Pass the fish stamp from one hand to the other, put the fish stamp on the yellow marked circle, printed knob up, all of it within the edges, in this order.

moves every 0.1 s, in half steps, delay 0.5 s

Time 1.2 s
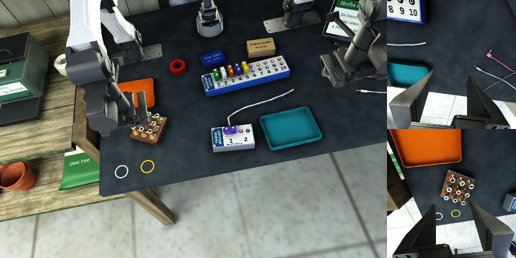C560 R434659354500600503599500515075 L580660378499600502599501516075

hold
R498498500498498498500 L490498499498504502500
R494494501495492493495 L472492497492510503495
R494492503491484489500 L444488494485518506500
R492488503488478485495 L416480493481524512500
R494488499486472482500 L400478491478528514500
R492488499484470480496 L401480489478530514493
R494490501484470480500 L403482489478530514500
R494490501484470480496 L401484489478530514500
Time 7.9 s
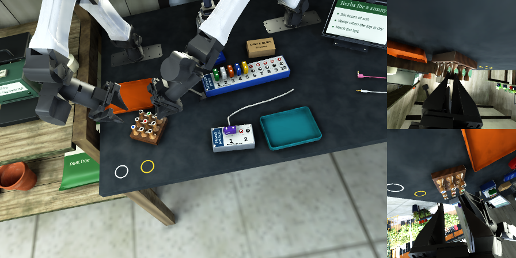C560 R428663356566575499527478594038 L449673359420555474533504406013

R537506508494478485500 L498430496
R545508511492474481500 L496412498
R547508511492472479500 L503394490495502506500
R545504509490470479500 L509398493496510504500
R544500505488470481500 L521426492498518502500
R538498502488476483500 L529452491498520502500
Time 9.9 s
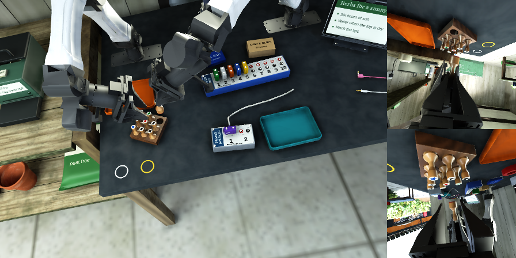C560 R444663358580558516485493599038 L454653357417554486518503402013

R526506503500498496500
R524506505502498496500
R518504504
R514502504500498498500
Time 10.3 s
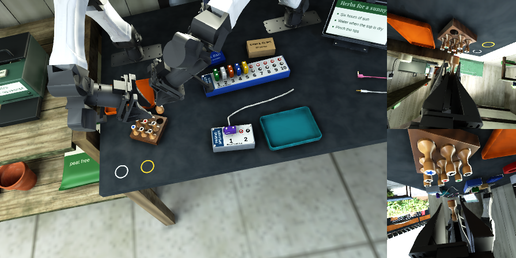C560 R449662359581556519482493598038 L454653357417554486518503402013

R508502501
R504498500
hold
hold
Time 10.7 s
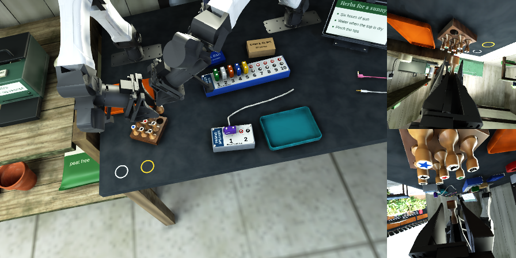C560 R453663360581555521479494598038 L454653357417554486518503402013

hold
R502498498500500498462
hold
hold
hold
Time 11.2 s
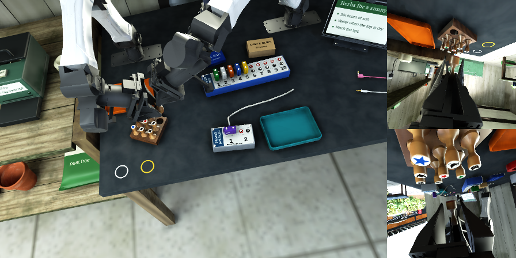C560 R454663360581555521479494598038 L454653357417554486518503402013

hold
hold
L502506498500500498510
L502506498500500498503
L506498497500500500500
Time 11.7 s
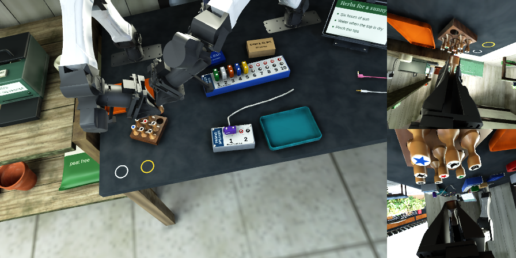C560 R454663360581555521479494598021 L454653357417554487518503402013

L512486499498500502500
L522480504
L536476506
R501494492498502500500 L553472508496500504517
R494490481496506502500 L575472513496502504500
R490486467493514505500 L577476515498502504520
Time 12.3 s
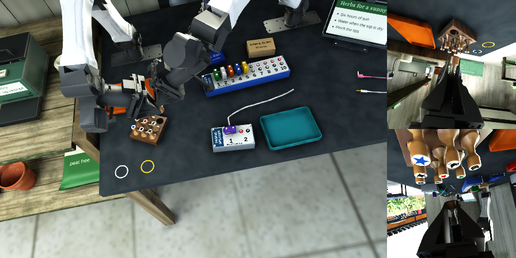C560 R454663360581555521479494598021 L455652357417554487518503402016

R484486450495526508500 L561480513
R477486437495534509500 L539486510
R472488430495538511500 L524490505
R470492428496538514500
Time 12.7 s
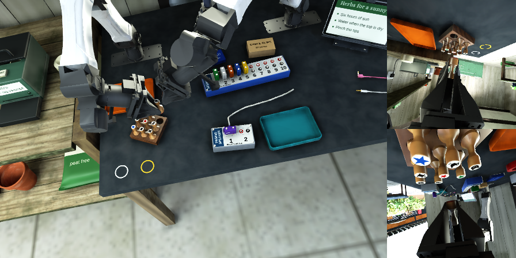C560 R453662359581555520480494598021 L463652359417554486518503402033

R470502428498538514500
R472510426499538512500
R470516426501538510500
R471530432501534510500 L504488500
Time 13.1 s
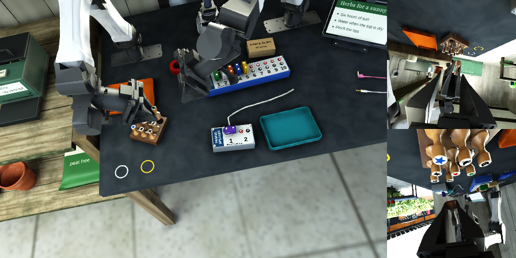C560 R450662350581559506497494600021 L473650361417554487518503402045

R472550443503526508500
R478558459504516504500
R483556474
R490540485500502502500
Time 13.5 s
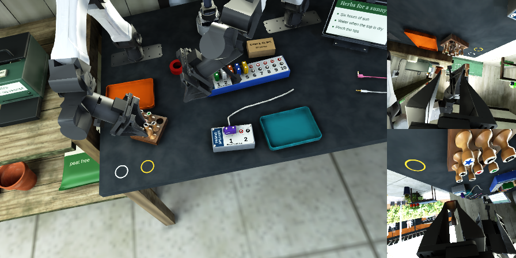C560 R446663337574565486523495597021 L474650361417554487518504402045

R493526493
R494520499
hold
hold
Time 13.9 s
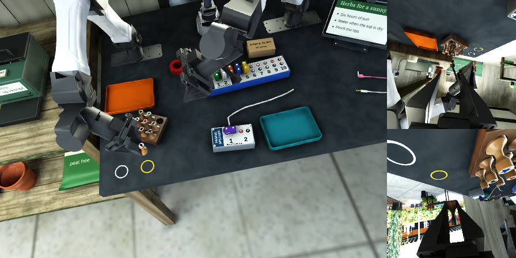C560 R441671327569569476537495593021 L474650361417554487518504402045

hold
R498526500502500500500
R500538498504498500500
R500550500
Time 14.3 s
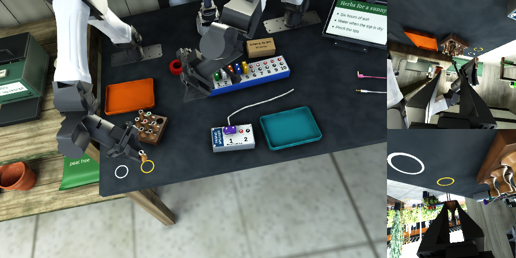C560 R441674326569568475537496593021 L474650361417554487518504402045

R500550498
R500544498
R498536498
R498530502502498498500
R502528502
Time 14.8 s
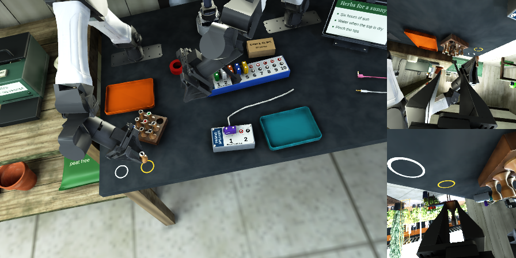C560 R441677326569569477536495593021 L474650361417554487518504402045

R502522502
hold
R500512500500500500500
R500506498
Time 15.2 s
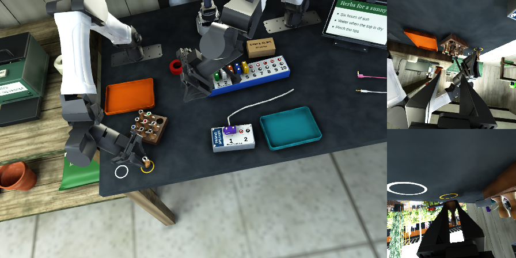C560 R441683325569569476537495593020 L474650361417554487518504402045

R498504498498502500500
hold
L504488500
hold
R500506498500500502523
hold
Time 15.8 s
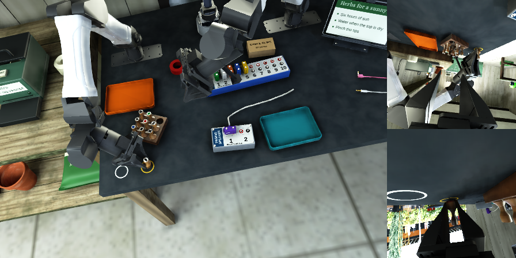C560 R441684325569568477536495593020 L474650361417554487518504402045

hold
R498504498
R498500498498500500500
R494486495496500500500
R490468497
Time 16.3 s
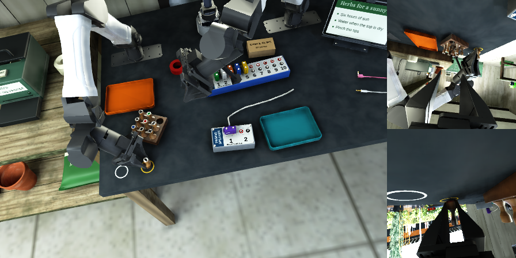C560 R441685325569568477536495593040 L474650361417554487518504402045

R484456500496502502500
R478448500494504501500
R472446501492514501500
R470448503494526501500
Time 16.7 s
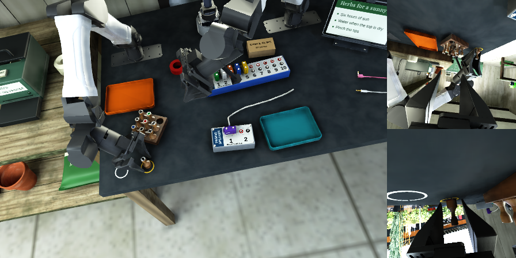C560 R441684325569568476536495593043 L474650361417554487518504402045

R469446507496534500500
R471446509498538500500
R471446509500540500500
R473450507498538500500
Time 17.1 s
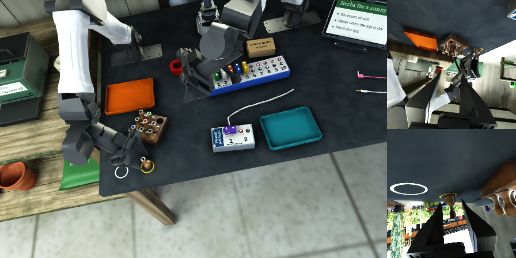C560 R438679326568569475538495592043 L474650361417554487518504402045

R477458503498530500500
R481470504498520500500
R488480501498512500500
R492488501
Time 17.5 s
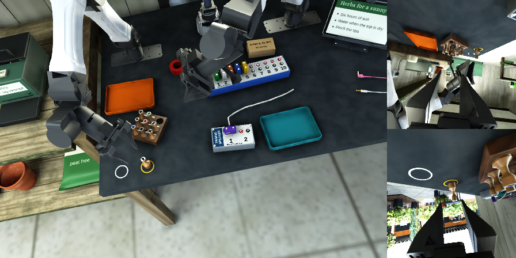C560 R433669327561568459558497581043 L474650361417554487518504402045

R494492501498504502500
hold
hold
hold
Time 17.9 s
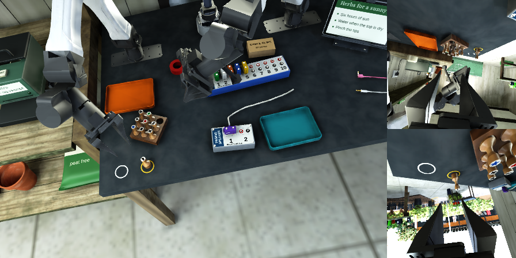C560 R429663327554568449571496570043 L474650361417554487518504402045

hold
hold
hold
hold
